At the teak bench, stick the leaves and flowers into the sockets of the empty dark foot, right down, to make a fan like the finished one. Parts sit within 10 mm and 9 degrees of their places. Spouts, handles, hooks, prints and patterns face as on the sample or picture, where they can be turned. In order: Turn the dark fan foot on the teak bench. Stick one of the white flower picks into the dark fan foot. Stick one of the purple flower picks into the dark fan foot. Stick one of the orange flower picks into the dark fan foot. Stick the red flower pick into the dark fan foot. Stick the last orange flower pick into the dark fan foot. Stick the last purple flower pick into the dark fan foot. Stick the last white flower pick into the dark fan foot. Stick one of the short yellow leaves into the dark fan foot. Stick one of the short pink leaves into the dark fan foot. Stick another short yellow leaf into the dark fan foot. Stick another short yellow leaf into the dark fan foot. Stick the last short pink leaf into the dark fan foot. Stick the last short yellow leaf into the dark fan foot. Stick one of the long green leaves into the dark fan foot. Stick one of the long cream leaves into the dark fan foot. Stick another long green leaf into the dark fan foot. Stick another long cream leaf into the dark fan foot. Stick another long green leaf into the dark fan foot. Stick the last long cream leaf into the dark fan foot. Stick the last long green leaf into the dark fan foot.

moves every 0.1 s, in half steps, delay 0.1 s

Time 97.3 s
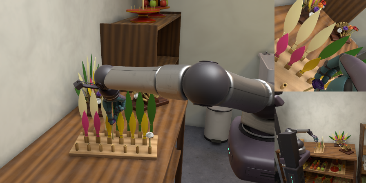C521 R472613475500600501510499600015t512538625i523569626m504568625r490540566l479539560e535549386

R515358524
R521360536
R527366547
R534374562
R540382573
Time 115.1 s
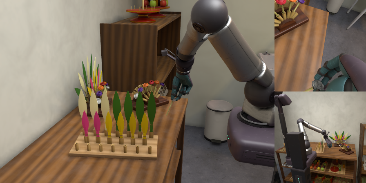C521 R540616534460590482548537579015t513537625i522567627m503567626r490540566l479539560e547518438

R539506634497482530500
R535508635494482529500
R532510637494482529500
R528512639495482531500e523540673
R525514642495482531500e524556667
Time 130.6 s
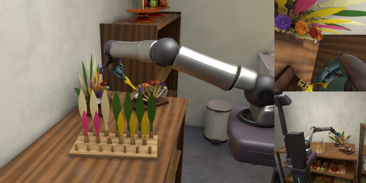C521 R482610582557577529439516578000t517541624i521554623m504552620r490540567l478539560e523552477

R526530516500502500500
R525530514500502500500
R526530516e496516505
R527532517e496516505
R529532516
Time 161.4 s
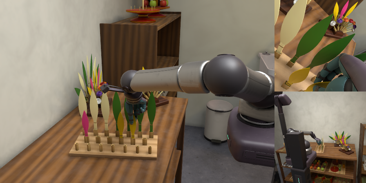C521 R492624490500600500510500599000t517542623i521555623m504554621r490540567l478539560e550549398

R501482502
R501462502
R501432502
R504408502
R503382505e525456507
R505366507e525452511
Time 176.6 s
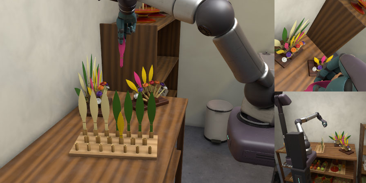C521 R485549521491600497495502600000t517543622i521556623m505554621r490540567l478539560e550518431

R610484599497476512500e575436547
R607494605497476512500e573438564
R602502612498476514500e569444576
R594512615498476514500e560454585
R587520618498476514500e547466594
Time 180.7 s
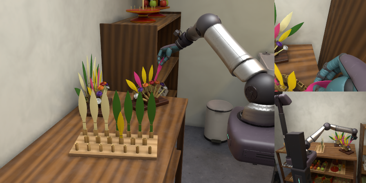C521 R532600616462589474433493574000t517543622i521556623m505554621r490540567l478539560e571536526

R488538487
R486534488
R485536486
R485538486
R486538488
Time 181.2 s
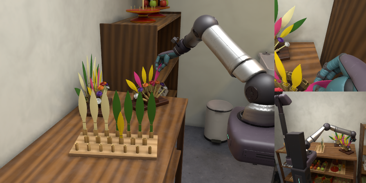C521 R529609614461589475433492574000t517543622i521556623m505553620r490540567l478539560e568537525

R490528490
hold
hold
hold
R500500497t501512495i499494498m500496499
R503492498t500501500i500499500m500499500
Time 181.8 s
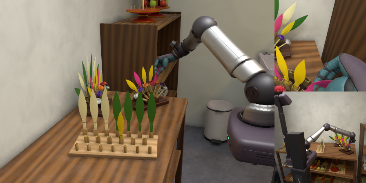C521 R528612613461589475433492574000t517543622i521556623m505553620r490540567l478539560e567538525

R508480501t500498500i500502500m500502500
R515464507t500496500i500504500m500504500
R524442513i500504500m500504500
R530430515i500502500m500502500
R528434515t499493501i501501501m501502502
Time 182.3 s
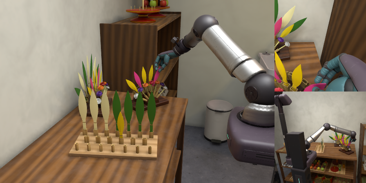C521 R531604615462589475433492574006t517538623i521560623m505558621r490540567l478539560e569536525

R520448510t499493501i502502501m501504503
R512468506t498493501i502503501m501505503
Ri501503501m501504502
Rm501503501
hold
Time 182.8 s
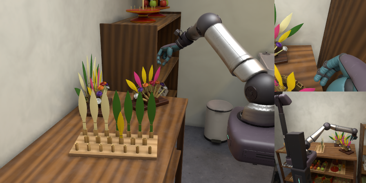C521 R533598617462589475433492574019t515530624i523564625m506564625r490540567l478539560e571535526

Rt500499500i500501500
hold
B498497500
B494487500
B488473500
R507500503 B482459500
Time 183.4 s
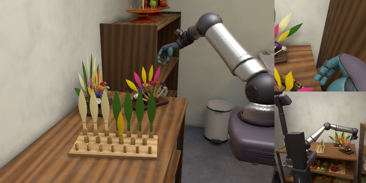C521 R535597618462589475433492574020t515529624i523565625m507564625r490540567l478539560e573535527

B477451499
B475447499
B476448500
B479454500
B484464500
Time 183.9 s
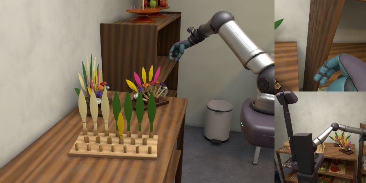C521 R556598641461589475433492574020t515529624i523565625m507564625r490540567l478539560e591535548

B490478499
B496492500
hold
hold
hold
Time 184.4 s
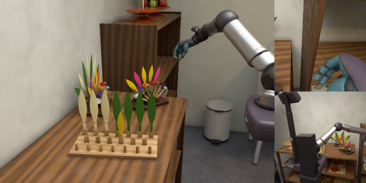C521 R561597646462589475433492574020t515529624i523565625m507564625r490540567l478539560e599535556

hold
hold
hold
hold
R494496485
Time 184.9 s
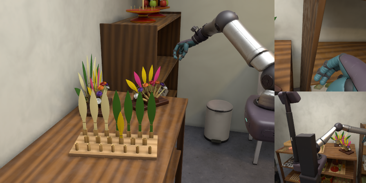C521 R561598647461589475433492574020t515529624i523565625m507564625r490540567l478539560e599535556

R487494468
R473488441500502500500
R462482419500504497500
R448476397501508494500
R443472383501510492500e461420387
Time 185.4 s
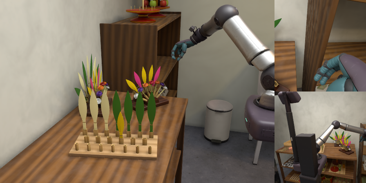C521 R556596638461589475434492575020t515529624i523565625m507565625r490540567l478539560e596529550

R439470377501514492500e466420374
R438468372502516489500e475426368
R438468372502520489500e487432364
R438468372501520487500
R438468375501520487500
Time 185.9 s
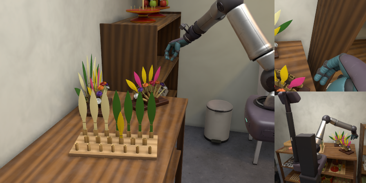C521 R542590610466592481444496583020t515529624i523565625m507565625r490540567l478539560e590510519

R438470375502520486500
R438472375503520488500
R436474373503520488500e502480376
R435476374502520489500e492494375
R434480373501520487500e479510370
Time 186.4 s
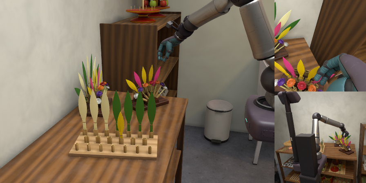C521 R530585587471595487455499589020t515529624i523565625m507565625r490540567l478539560e592504498

R434484373501520487500
R433484371501520487500
R433486371502522489500
R433488371502522489500
R434490370502522489500e461574373
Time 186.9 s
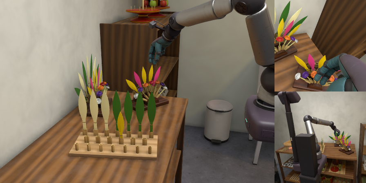C521 R517582561478597492469501595020t515529624i523565625m507565625r490540567l478539560e587508471

R435494372501520487500e463582384
R436498373501520487500e467584398
R435500374501520487500e472580417
R436504376502522489500
R436506376502522489500
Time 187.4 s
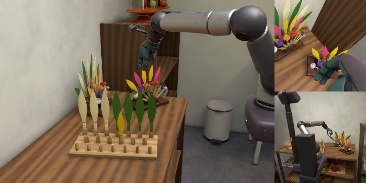C521 R501581532487599496485502599021t515529624i523565625m507565625r490540567l478539560e578527445

R436514376502522489500
R437520378501520487500
R438532379501520487500
R441542383501520487500e459572490
R445560392502518489500e457576494
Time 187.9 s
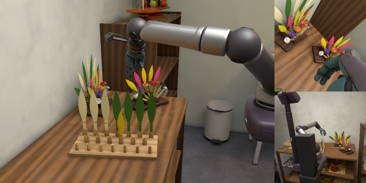C521 R489585509494600499499501600021t515529624i523565625m507565625r490540567l478539560e574539439

R450576403500516490500e460576499
R462592426500512493500e467570499
R476596449
R487584472499504498500
R495562486
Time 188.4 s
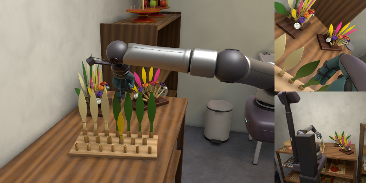C521 R480602492500600500509499600021t515529624i523565625m507565625r490540567l478539560e566554438

R499536496
hold
hold
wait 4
R503498505
hold
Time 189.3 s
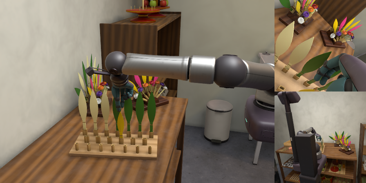C521 R480609491500600500509500600021t515529624i523565625m507565625r490540567l478539560e565557437

R503498505
hold
hold
R503518500
R503540500
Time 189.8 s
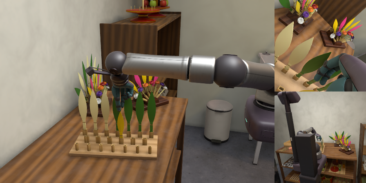C521 R480609491500600500509500600021t515529624i523565625m507565625r490540567l478539560e565557437

R503564500
R503572500
R503566500
R504550502e495534493
R503528500e497526495
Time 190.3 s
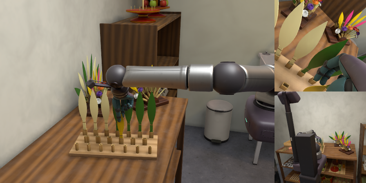C521 R480622491500600500509500600021t515529624i523565625m507565625r490540567l478539560e564563436

Re500512497
R503502500
hold
hold
Rt500506500i498495500m498495500
Rt501512499i498492498m498491496
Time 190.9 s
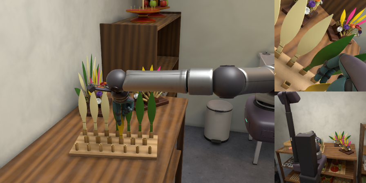C521 R480624491500600500509500600021t515529624i523565625m507565625r490540567l478539560e564565435

Rt501513499i498491498m498491496
Rt502512498i499491497m500491496
Ri499492497m500493497
Rt502512496i500492497m500493497
Rt502518493i500491496m500492496
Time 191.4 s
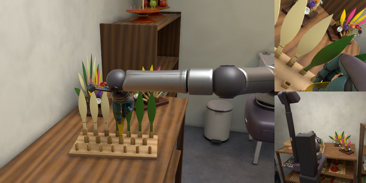C521 R480624491500600500509500600000t516540624i521555623m504554621r490540567l478539560e564565435

Rt502520492
Ri499491496m501492496
Rm501491495
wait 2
R501484502
R503464500
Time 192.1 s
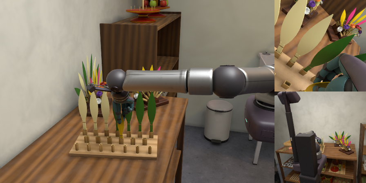C521 R480624491500600500509500600000t517542624i522554623m504553621r490540567l478539560e564565435

R504434502
R504410502
R503384505
R506368508e502448520
R508358514
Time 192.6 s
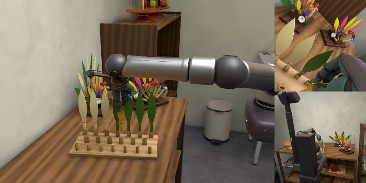C521 R480608491500600500509500600000t517541624i522554623m504552621r490540567l478539560e565558437

R511356519
R515356528
R520358535
R523360543
R527364547e499450547
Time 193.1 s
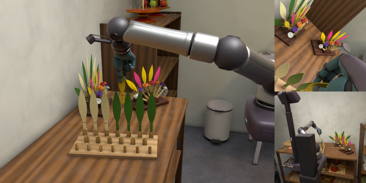C521 R482579496500600500509500600000t517541624i522554623m504552621r490540567l478539560e566545443

R530366555
R531370561
R535374566
R540378573500498503500
R546384578499494506500
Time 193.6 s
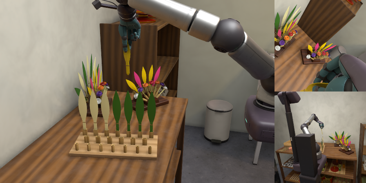C521 R489549509500600500509500600000t517541624i522554623m504552621r490540567l478539560e567532456

R552388583497490510500
R558394589498488514500e537442530
R562400591497484517500
R566406596496482518500
R568412599496480518500
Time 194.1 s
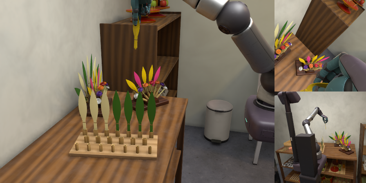C521 R498529525492600498501502600000t517541624i522554623m504552621r490540567l478539560e573522462

R571422606497482520500
R572432611497482520500
R574448617497482520500e550454546
R573462615497482517500e544462547
R553478585499486513500
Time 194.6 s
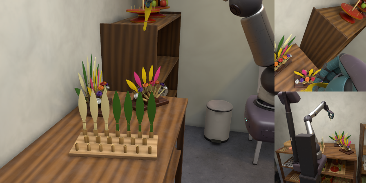C521 R512515547480598493487505599000t517541624i522554623m504552621r490540567l478539560e584510471

R531490547
hold
hold
hold
hold
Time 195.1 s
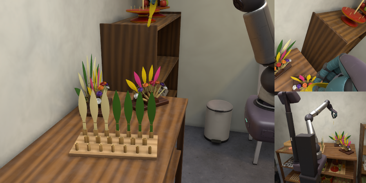C521 R517513555476597492482504598000t517541624i522554623m504552621r490540567l478539560e588506475

R527504542497494507500
R549512583497488512500
R570526615496484518500
R574542621496482518500e536476550
R571558616496482518500e532482551
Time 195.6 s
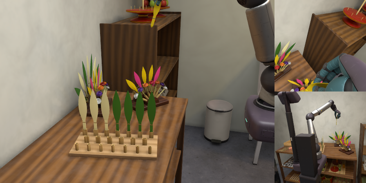C521 R524516568470595488475505597000t517541624i522554623m504552621r490540567l478539560e592503480

R566572610496482518500e524486554
R564582607497482520500e519490558
R562590601497482520500e510496562
R559596596498482518500e502504568
R556600593498482518500e493512576
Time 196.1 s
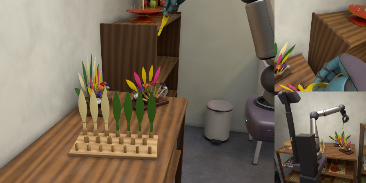C521 R536531590461590480462504592000t517541624i522554623m504552621r490540567l478539560e597501492

R554604589498482518500e486518586
R554606589497482520500
R550608587497482520500
R549612586497482520500
R545614583497482520500
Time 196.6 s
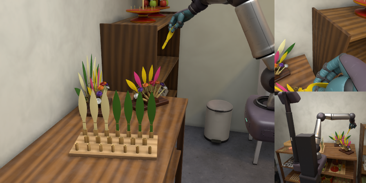C521 R546553608453584472450500586000t517541624i522554623m504552621r490540567l478539560e594505510

R540616580497482520500e490564623
R534622574496482518500e494574622
R523626567497484517500e499582619
R512632555497484517500e501586608
R500634542499486516500
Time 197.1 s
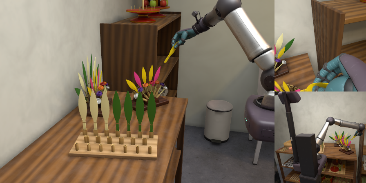C521 R552578624447576463439496579000t517541624i522554623m504552621r490540567l478539560e593518536

R484628522498490511500
R471614504499494508500
R467588489499496506500
R471560484
R482532486
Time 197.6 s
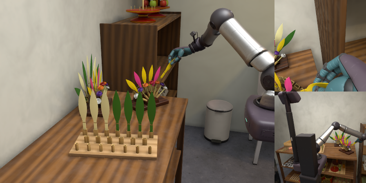C521 R548602627444572458434492575000t517541624i522554623m504552621r490540567l478539560e592532550

hold
hold
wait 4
R501498494
hold
hold
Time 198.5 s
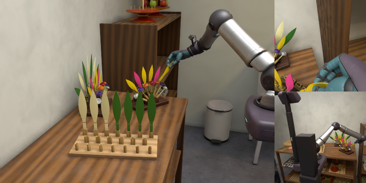C521 R546605626444572458434492575000t517541624i522554623m504552621r490540567l478539560e591533550

hold
R500498497
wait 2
R494508492499498498500
R486520488497494495500e485518503
R477532482e480522502
R470538479498496497500
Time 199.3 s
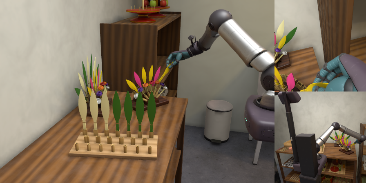C521 R545607625445572457433493574000t517541624i522554623m504552621r490540567l478539560e590534550

R472534478
R477530482
R480528482
R479530481
R476530480
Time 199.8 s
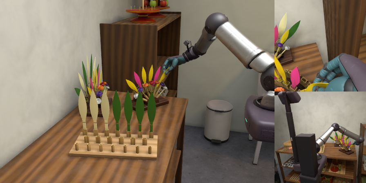C521 R540614621447572456432495573000t517541624i522554623m504552621r490540567l478539560e586537549

R476530480
R481522484
hold
hold
R498504494
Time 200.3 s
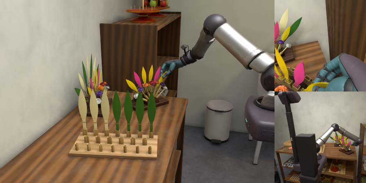C521 R536618619447572456432495573000t517541624i522554623m504552620r490540567l478539560e584538549

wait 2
R502500496t501510497i499496499m500497499
R507494500t499500500i500499500m500499500
R516480506t500498500i500502500m500502500
R525462511t500496500i500504500m500504500
R537432510500502497500t500491499i501508500m500509501e512468486
R537408500501506494500t499490500i501508502m501509503e510450469
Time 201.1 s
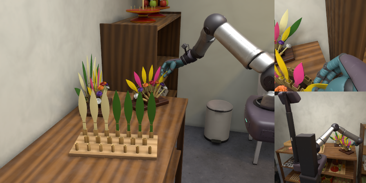C521 R538616620447572455432495573002t517538624i522557623m504554621r490540567l478539560e585537549

R526392474502510489500t498493500i501504502m502506503e501424433
R505388445504516485500i501501501
R483392418506520481500i501500500m501502501
R468402400507522478500m500501501
R458414390507524478500m500501501
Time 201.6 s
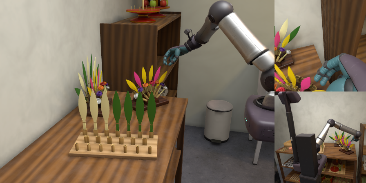C521 R541596615449577461438499578020t515529624i523564625m506564624r490540567l478539560e586522535

R452424384505524477500e511424340
R446432384507526475500e518440342
R442438381507524475500e522454349
R440446378508524477500e522468356
R439452377507524478500e510486360
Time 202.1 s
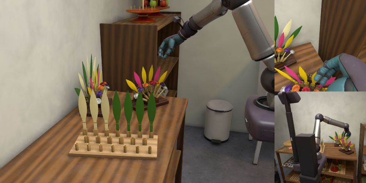C521 R532581592457586473453504588020t515529624i524564625m506565625r490540567l478539560e589506502

R435462374505524477500
R434470373505526477500
R431480370507526475500
R433488368508526477500e452568357
R433498368508524477500e448584365
